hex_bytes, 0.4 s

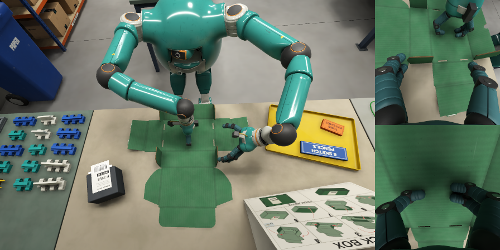R -57 783 348, 0 100 0, 1 0 100, 43, tips 0 -31 129, 12 30 130, -12 30 130. L 89 685 265, -65 74 20, 16 -12 98, 124, tips 0 71 146, 12 -70 147, -12 -70 147. Base. Camera 785, -8 89 45, 100 9 0

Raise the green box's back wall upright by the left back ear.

80080080080080080091F80080080080080E800800819802781668A2E81285F616057800800800800800800800800800800800800
